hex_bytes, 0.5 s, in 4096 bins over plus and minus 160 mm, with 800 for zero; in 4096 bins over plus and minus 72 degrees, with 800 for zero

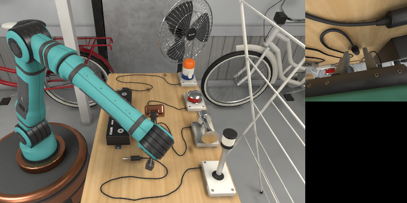R 6 666 649, -6 69 72, -100 0 -8, 35. Camera 688, 1 60 80, 100 -1 0

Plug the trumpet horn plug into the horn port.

8068048077FF7FB801FF1
